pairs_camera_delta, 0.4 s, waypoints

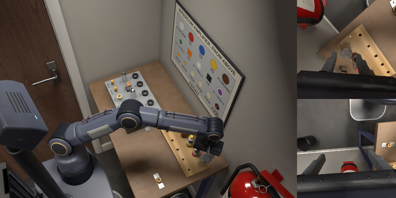R 89 433 928, 0 60 80, -41 -73 55, 110. L 243 244 1208, 0 60 80, -93 -28 22, 48. Camera 1224, 0 -60 -80

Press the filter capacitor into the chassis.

R: position x=+0 y=+0 z=+0 | L: position x=+0 y=+2 z=+5
